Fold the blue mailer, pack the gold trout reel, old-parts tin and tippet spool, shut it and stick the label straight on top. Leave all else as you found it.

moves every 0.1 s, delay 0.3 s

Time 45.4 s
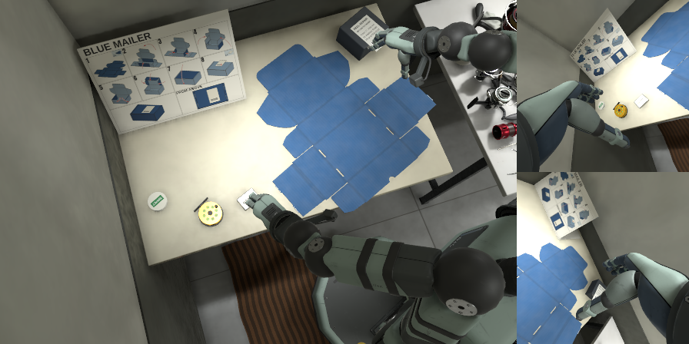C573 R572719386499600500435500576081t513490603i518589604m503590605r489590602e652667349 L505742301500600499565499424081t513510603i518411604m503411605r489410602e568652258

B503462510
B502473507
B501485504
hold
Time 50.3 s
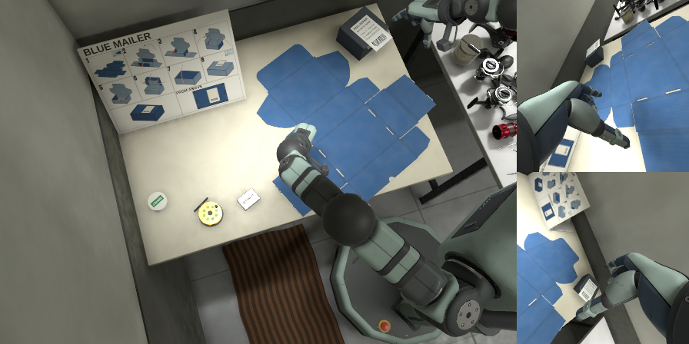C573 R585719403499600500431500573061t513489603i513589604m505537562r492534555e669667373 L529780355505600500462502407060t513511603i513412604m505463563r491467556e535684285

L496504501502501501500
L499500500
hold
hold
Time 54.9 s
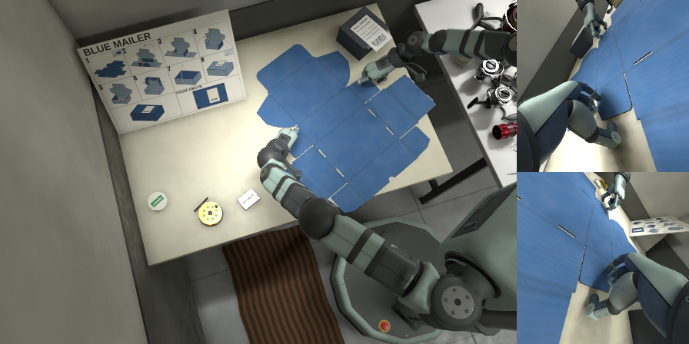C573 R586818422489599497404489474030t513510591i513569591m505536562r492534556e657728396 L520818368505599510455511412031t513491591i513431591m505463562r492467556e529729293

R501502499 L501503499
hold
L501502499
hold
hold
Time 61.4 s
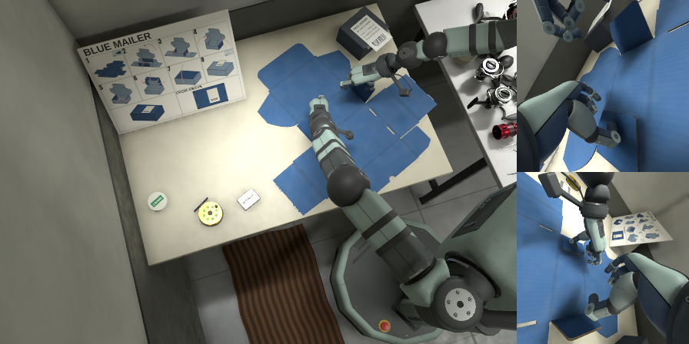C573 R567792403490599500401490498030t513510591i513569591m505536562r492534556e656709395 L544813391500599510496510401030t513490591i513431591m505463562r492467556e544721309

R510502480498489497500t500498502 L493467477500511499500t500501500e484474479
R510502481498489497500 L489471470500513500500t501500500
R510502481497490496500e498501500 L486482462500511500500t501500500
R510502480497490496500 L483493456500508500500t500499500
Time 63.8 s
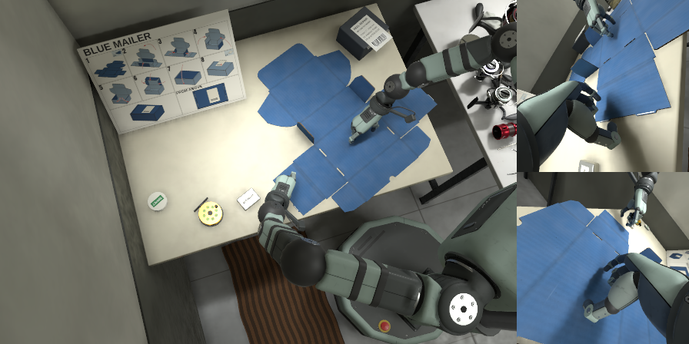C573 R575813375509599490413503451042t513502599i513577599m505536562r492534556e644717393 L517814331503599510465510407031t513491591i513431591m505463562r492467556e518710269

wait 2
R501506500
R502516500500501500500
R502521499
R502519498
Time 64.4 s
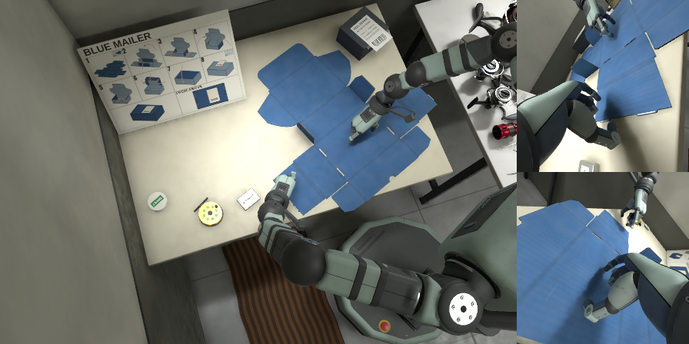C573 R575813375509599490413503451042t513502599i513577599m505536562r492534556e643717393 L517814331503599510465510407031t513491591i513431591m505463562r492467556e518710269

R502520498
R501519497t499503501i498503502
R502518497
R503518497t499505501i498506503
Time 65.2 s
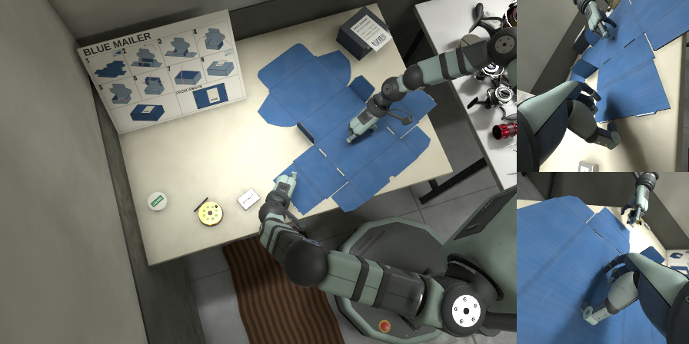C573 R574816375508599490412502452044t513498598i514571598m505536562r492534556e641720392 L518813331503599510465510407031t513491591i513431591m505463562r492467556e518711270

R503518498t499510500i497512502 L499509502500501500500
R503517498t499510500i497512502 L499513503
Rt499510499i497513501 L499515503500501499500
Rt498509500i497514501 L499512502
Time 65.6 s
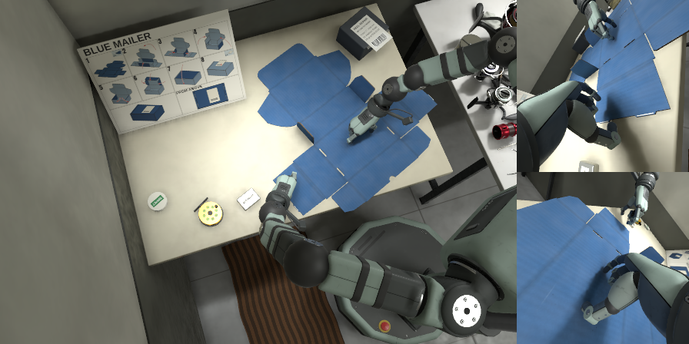C573 R574816375507599490412501452043t513499599i513572599m505536562r492534556e641720393 L518814331503599510465510407031t513491591i513431591m505463562r492467556e518711270

Rt498507500i497515501 L499507501
R503516498i497517500 L499505500
Ri497517500 L499504500
Rt499503501i498518500 L499503500
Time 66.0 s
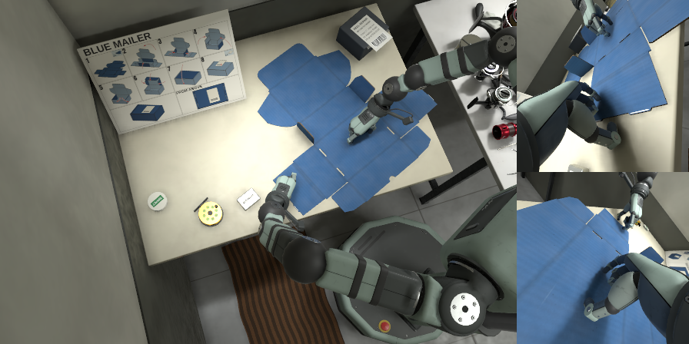C573 R574816375506599489413500451036t513505598i513572599m505536562r492534556e642720393 L518819332504599510464511407031t513491591i513431591m505463562r492467556e518716272

hold
Rt499502501i498519499
Rt499501501
Ri498520499 Lt500499500
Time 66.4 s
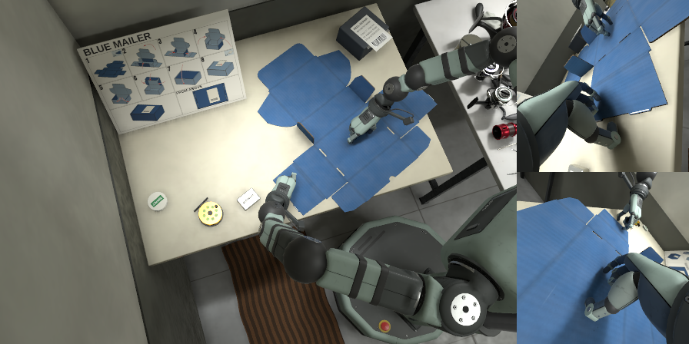C573 R574816375506599489412500452036t512505598i512572599m505536562r492534556e642720393 L518819332504599510464510407031t513490591i513431591m505463562r492467556e518716272

Rt499500502
Rt499499501i498521498
R502517498t499499502i499521498 L500503502
Rt499499502 L503503504
Rt498500502i500507499 L506502505t500501500
R505516499i501494501 L508502506
R506517499t498501501i501490502 L507502505
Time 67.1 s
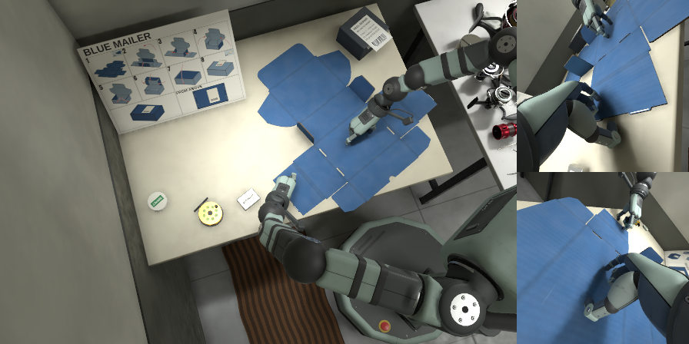C573 R574816374506599489412500452045t513504598i511586599m505536562r492534556e642720393 L518819332504599510464510407030t513490591i513431591m505463562r492467556e518716272

Ri501487502
R506517499498500500500t497502500i501484502 L502503501
R507518499t498502500i501482502 Lt502500500
Rt498503500i501481502
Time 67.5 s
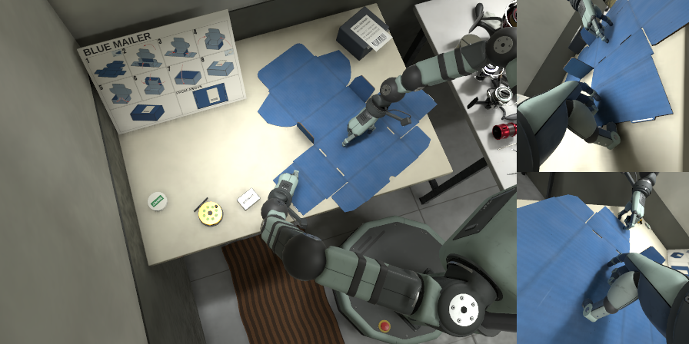C573 R573816374509599491412503452050t514502599i512592597m505536562r492534556e640719392 L520819334504599510464510407031t512490591i513431591m505463562r492467556e519715273

Rt496504500i501481502 L503503502
Rt498504501i501481502 L505503504t503500500
Rt497505500i501481501 L506503504t503499500
R507519500t495505500i501482501
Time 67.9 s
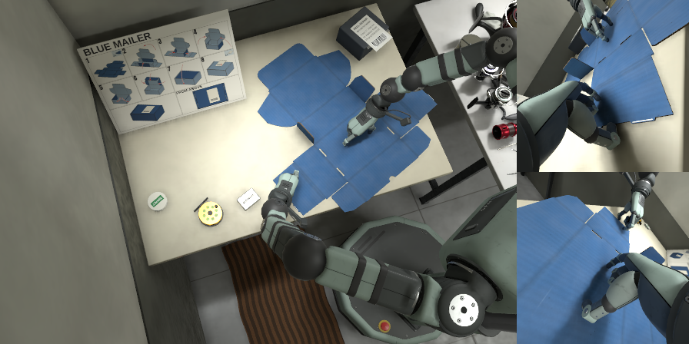C573 R573816374508599490412502452048t514501598i512586597m505536562r492534556e640720392 L520819334503599510464510407031t512491591i513431591m505463562r492467556e519715273

Rt496506500i501484501 Lt504498500
Ri501486501
Rt496507500 Lt505497499
Rt496508500 L506503505
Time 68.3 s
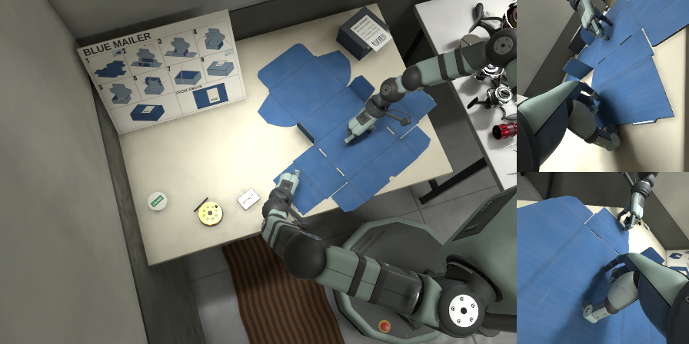C573 R573816374507599490412502452044t514500598i513576598m505536562r492534556e640720392 L520818334503599510464510407032t511492591i513431591m505463562r492467556e519715274

Ri501488501 L509503507
Rt496509500 L511501508t506497499
Ri501489502 L511498509t507496499
Rt496510499 L512493510
Ri501491502 L512488510t508494498
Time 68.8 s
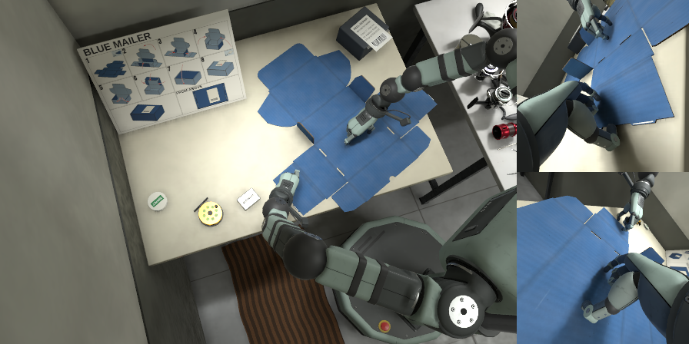C573 R572816374507599490412501452043t514500599i513574599m505536562r492534556e641720392 L520819334503600509464509407032t510492591i513431591m505463562r492467556e519714274

Rt496509499 L512483510t508493497
Ri500498502 L513479510t507493496
Rt497506500i500500502 L516477513t506492496
Rt498505501i500503503 L513477511t498500499
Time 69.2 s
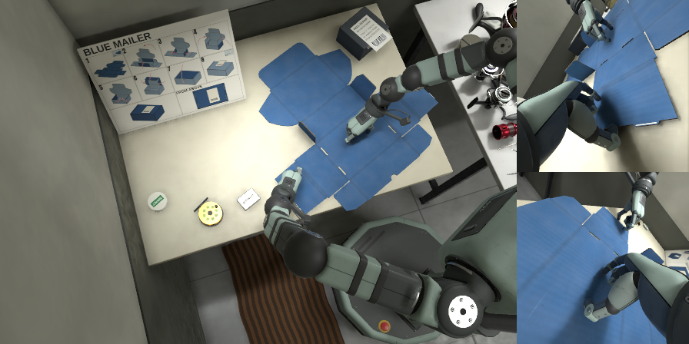C573 R572816374507599490412501452036t513504598i513568599m505536562r492534556e641720393 L522816336503600509463509407033t512493593i513431591m505463562r492467556e520712275

Rt498503501i500504503 L516478513t495504501
R508519498i500506503 L520481517
Ri500508502 L525487522
Rt497502501i500510502 L529496525
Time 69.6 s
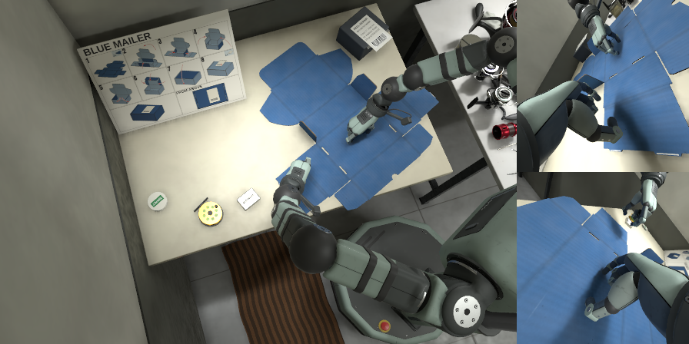C573 R573816375506599489412500452034t512506597i513568599m505536562r492534556e641720393 L528806340504599510463511408027t516486590i513431591m505463562r492467556e521704275

Ri500512502 L524502520
Ri500513502 L512502510
Ri500514502
Rt497500502i500515502
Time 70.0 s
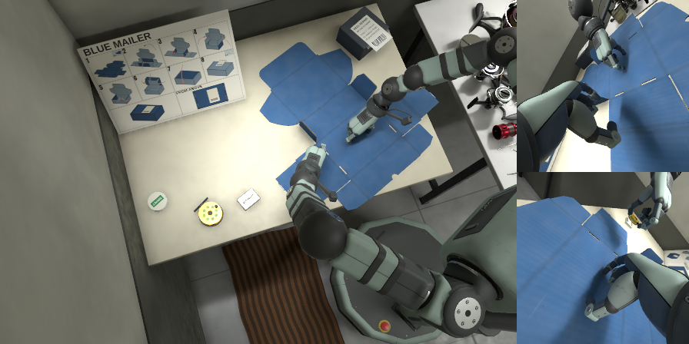C573 R573816375505599489412500452034t512506597i513569599m505536562r492534556e642720393 L539801349504599510463510408030t513490591i513431591m505463562r492467556e525699281

Rt497499501i500517501
Ri500518501
Rt497498501i501520501
Ri501521501 L497502501
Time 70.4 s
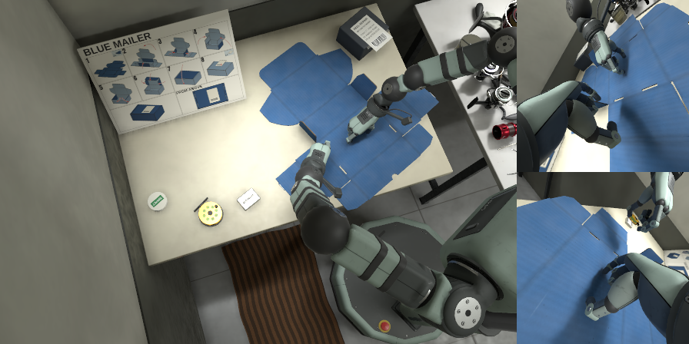C573 R573816375506599489412500452033t512507597i513569599m505536562r492534556e642720393 L541802350504599510464510407030t513490591i513431591m505463562r492467556e527700284

Rt497497501i501521500
Rt496496501i500522500
Rt496495501i500523499 L498501500
R505518497t496494501
Ri501524499
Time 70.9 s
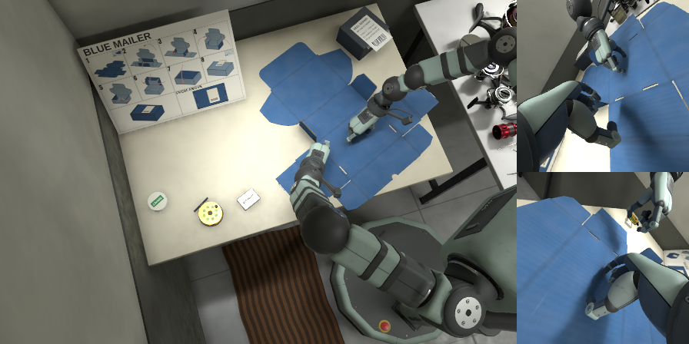C573 R573816375505599489412499453033t512508597i513570599m505536562r492534556e642720393 L541802351504599510464510407030t513490591i513431591m505463562r492467556e526700284

R505518497t496493500i501522498 L493496495
L487490490
Rt496493500 L487483490
Rt498494502i500502500 L492477494e499484485
R507517500i499496502 L497483498
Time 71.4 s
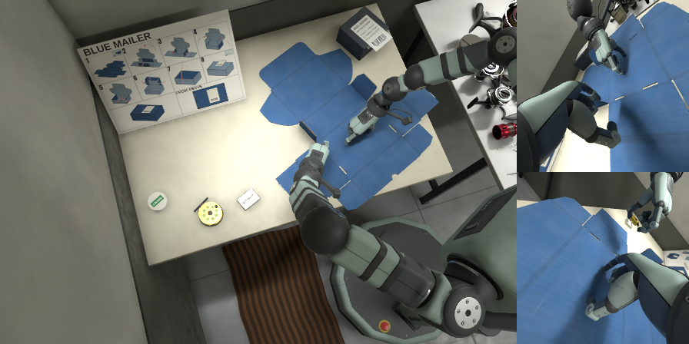C573 R573816375505599489412499452040t511507597i513582599m505536562r492534556e642720393 L539801350504599510464510407030t513490591i513431591m505463562r492467556e526700283

R507518500t499496502i499492502 L500493500
Ri499489503
R507519500t499498502i500486503
Rt498499502i500483503
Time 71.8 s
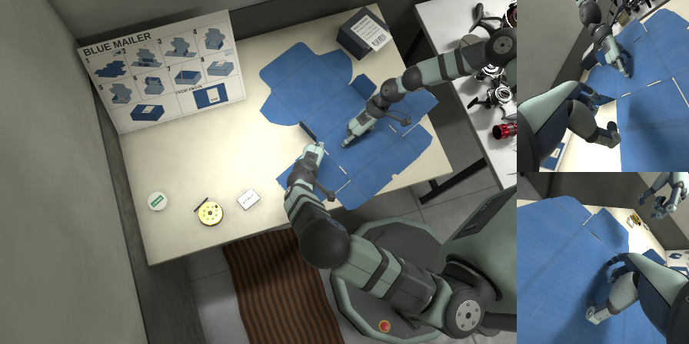C573 R573816374507599490412501452048t510504595i513593597m505536562r492534556e641720392 L535793347504599510464511407030t513490591i513431591m505463562r492467556e525694277

Rt497501502i499481503
Rt497502501i500478502 L501500502
Rt497503501i500476502 L502500503
Ri500475502
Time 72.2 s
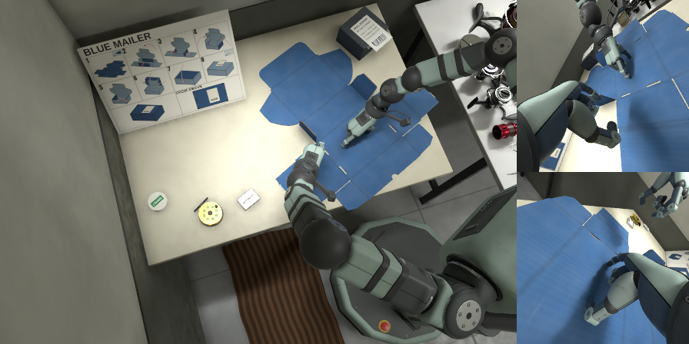C573 R572816374506599490412501452049t510502596i513591597m505536562r492534556e640720392 L535793346504599510464511407030t513490591i513431591m505463562r492467556e526693277

Ri501475501
Ri501475501
Ri502476500
R509517501t499502501i502479501
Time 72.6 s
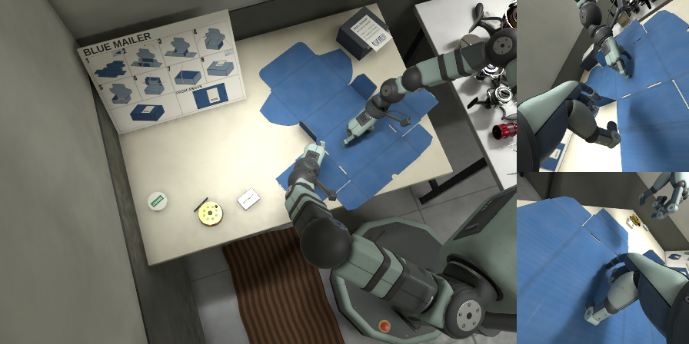C573 R572816374506599490412500452045t510502596i512584598m505536562r492534556e641720392 L536793347504599510464511407030t513490591i513431591m505463562r492467556e526693277

R509504502 L500498501
R508492502i501487501 L505497501500499500500
R503490504t501500501i500494501 L525502499500496500500
R497492505t503499501i499509501 L545508497500494501500
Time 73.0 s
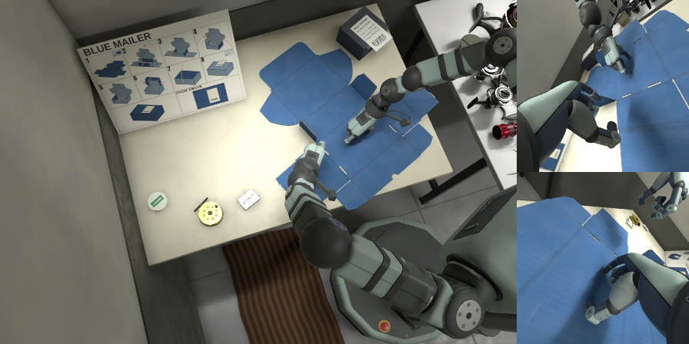C573 R572816374506599489412501452037t510503597i513568598m505536562r492534556e641720392 L536793347504599510464511407030t513490591i513431591m505463562r492467556e526693277

R495497505t503498501i499516501 L552512495500493501500
R493499506i499515500 L552514496500492500500
R492501507 L551514497500492500500
R493501507499500499500 L551515497500492500500
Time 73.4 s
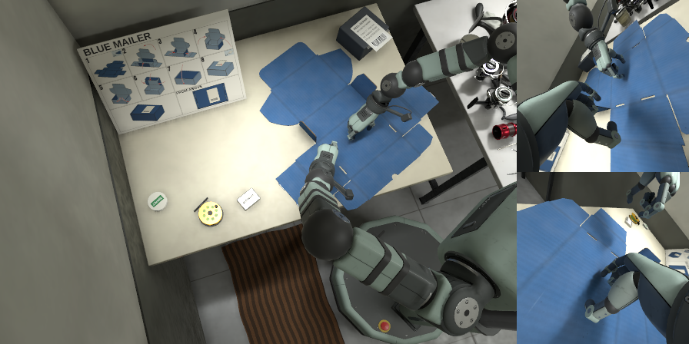C573 R573813376508599489412502452034t511503598i513564600m505536562r492534556e642717393 L548795347503599510469510405030t513490591i513431591m505463562r492467556e528692279

R494501506 L551514497501492500500
R494501506 L551514497501492500500
R494501505 L547514500500490500500
R494501505 L543515503500487500500
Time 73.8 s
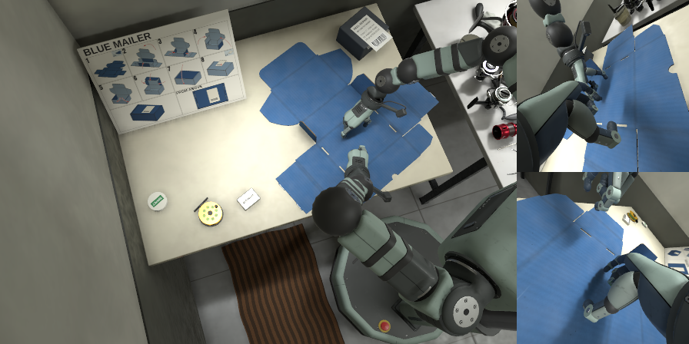C573 R569814379510599488412503452041t513502599i512576600m505536562r492534556e639718392 L570801345502599510481510402030t513490591i513431591m505463562r492467556e533695291

R495502505 L538516506500484501500
R495502505 L535516509500483500500
R494502505 L534515510500482500500e538545528
R494502504 L530514509500482501500e532553519
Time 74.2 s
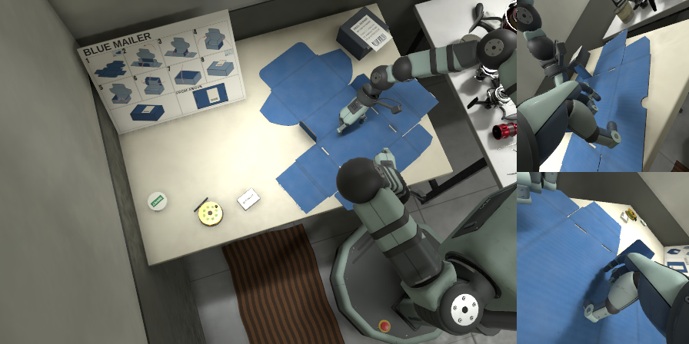C573 R567814382509599488412503452042t513502599i512576600m505536562r492534556e636720391 L589808346500599510497510401030t513490591i513431591m505463562r492467556e546702307

L518508505500488501500e519537509
R499500500 L505503500e507513503
hold
R500499499
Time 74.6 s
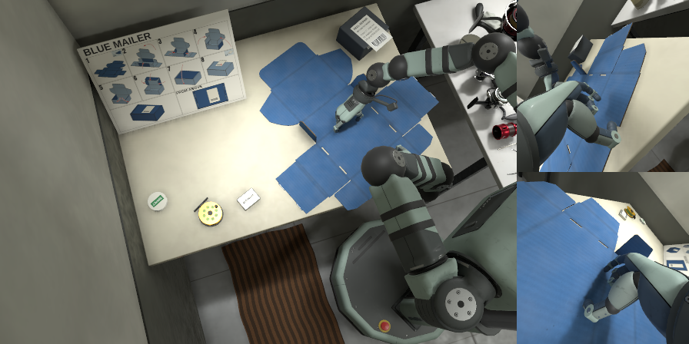C573 R564815385509599488412502452042t513502599i512576600m505536562r492534556e634722389 L604814350498600510521510403030t513490591i513431591m505463562r492467556e563719319

hold
hold
L500499498
R501500498 L500499496
L500499496
